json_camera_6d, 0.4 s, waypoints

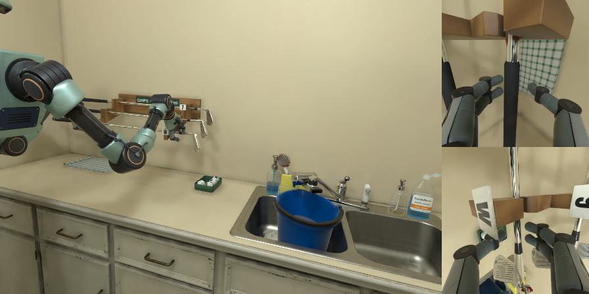R -207 -59 1300, 19 56 81, 27 -82 51, 31, tips 0 -25 146, 12 24 146, -12 23 147. L -764 -123 1483, 19 56 81, -27 82 -51, 41, tips 0 30 145, 12 -28 147, -12 -28 147. Base. Camera 510, 6 -98 -21
{"right": {"position": [-0.207, -0.059, 1.300], "rotation": [-0.945, -0.121, 0.303, 0.267, -0.819, 0.507], "gripper": 0.031, "thumb": [0.000, -0.025, 0.146], "index": [0.012, 0.024, 0.146], "middle": [-0.012, 0.023, 0.147]}, "left": {"position": [-0.764, -0.123, 1.483], "rotation": [0.945, 0.122, -0.304, -0.269, 0.818, -0.508], "gripper": 0.041, "thumb": [0.000, 0.030, 0.145], "index": [0.012, -0.028, 0.147], "middle": [-0.012, -0.028, 0.147]}, "base": [0.000, 0.000, 0.000]}

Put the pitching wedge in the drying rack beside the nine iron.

{"right": {"position": [-0.210, -0.072, 1.284], "rotation": [-0.947, -0.121, 0.297, 0.267, -0.811, 0.520], "gripper": 0.031, "thumb": [0.000, -0.024, 0.146], "index": [0.012, 0.024, 0.146], "middle": [-0.012, 0.024, 0.146]}, "left": {"position": [-0.766, -0.134, 1.470], "rotation": [0.945, 0.121, -0.305, -0.271, 0.811, -0.518], "gripper": 0.041, "thumb": [0.000, 0.030, 0.145], "index": [0.012, -0.029, 0.147], "middle": [-0.012, -0.028, 0.147]}, "base": [0.000, -0.001, 0.000]}
